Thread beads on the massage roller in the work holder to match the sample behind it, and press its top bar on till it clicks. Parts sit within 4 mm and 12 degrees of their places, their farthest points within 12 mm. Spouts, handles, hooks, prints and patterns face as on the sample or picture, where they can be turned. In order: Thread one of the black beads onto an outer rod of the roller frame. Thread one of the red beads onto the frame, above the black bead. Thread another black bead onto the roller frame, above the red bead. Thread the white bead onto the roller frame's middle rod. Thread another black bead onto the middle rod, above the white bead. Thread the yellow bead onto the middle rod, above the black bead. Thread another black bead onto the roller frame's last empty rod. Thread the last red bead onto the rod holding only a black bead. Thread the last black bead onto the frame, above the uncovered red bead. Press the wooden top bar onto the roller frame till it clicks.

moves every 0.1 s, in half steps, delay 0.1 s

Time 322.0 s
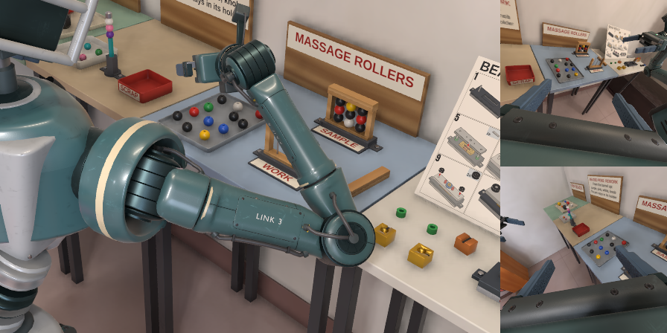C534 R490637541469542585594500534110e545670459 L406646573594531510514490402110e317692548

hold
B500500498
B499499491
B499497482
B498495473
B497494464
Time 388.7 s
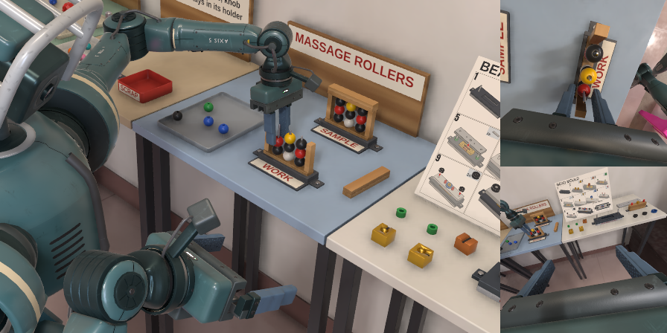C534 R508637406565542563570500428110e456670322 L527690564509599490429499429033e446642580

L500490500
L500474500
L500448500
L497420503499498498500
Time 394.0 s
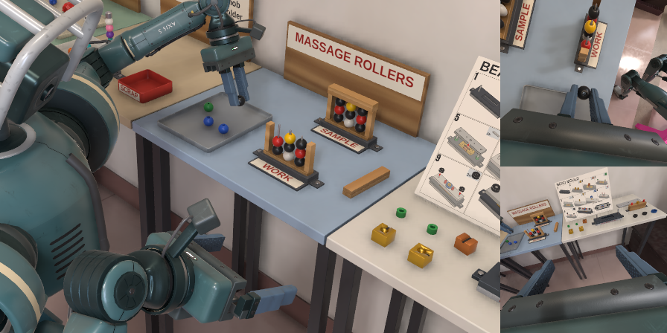C534 R508637406565542563570500428110e456670322 L511674576529592473432500427022e428659581

L582490441500504500500
L575502446499504498500
L553514461
L530520477
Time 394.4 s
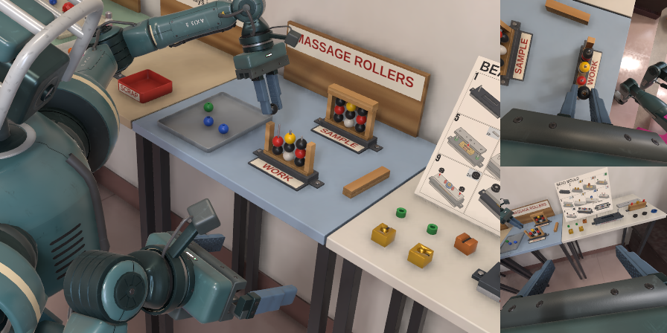C534 R509638405565542563570500428110e456670322 L526674565528592472430500429022e438649581

L512514491
L504506499
hold
hold
L501506502
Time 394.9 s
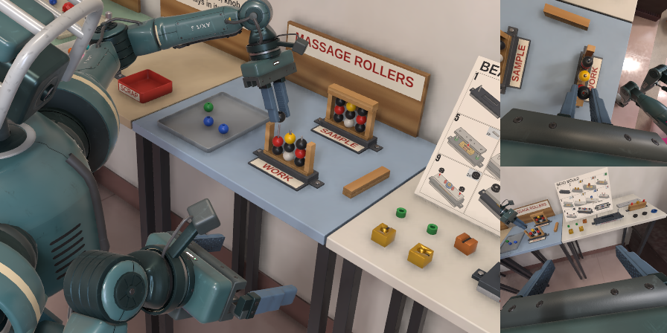C534 R508637406565542563570500428110e456670322 L527676564528592472430500429022e439648581

L501512502
L500514500
L500516500
L500526500
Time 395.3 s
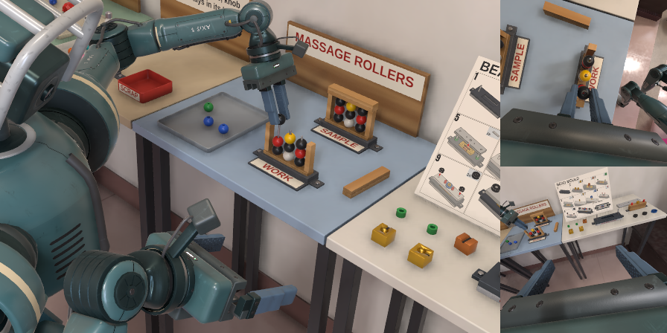C534 R508637406565542563570500428110e456670322 L527678564528592472430500429022e438649581

L500534500
L499532498
L499524498
hold
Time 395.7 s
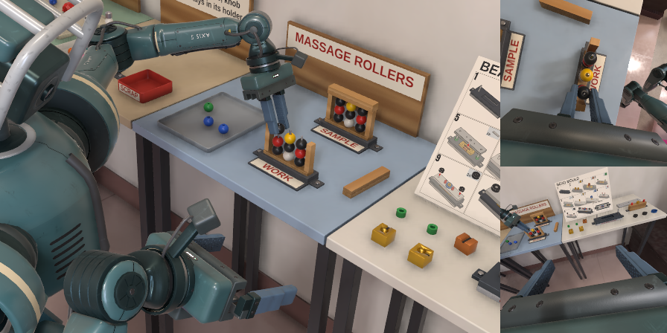C534 R508637406565542563570500428110e456670322 L527685564528592472430500429022e437650581

L500504500
hold
hold
L500500500500500500516
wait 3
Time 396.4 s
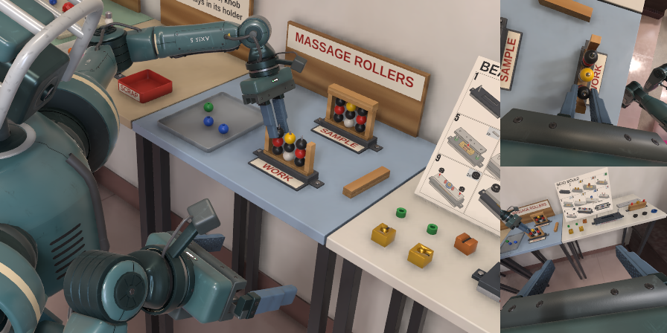C534 R508637406565542563570500428110e456670322 L527686564528592472430500429022e437650581

hold
hold
hold
hold
L501492502
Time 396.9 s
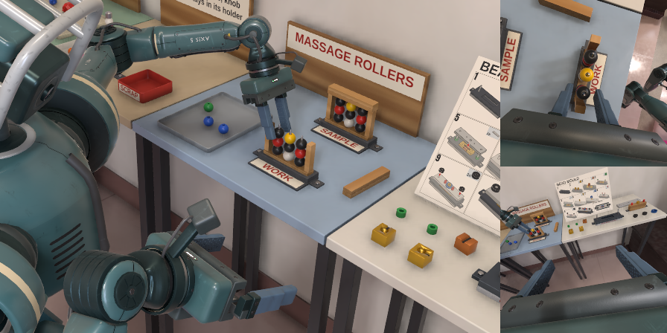C534 R508637406565542563570500428110e456670322 L527686564528592472430500429038e437650581

L501476502
L506456498502496499500
L513438495502488499500
L524444490500478500500
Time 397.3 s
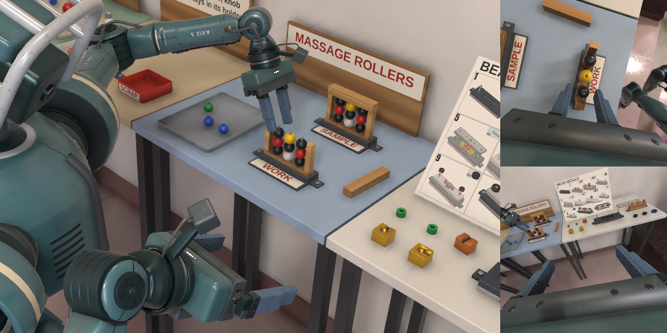C534 R508637406565542563570500428110e456670322 L528678563530592473433500426038e439648581

L533468487500470500500
L539492484500464500500
L542500485502460499500
L543500485502460499500
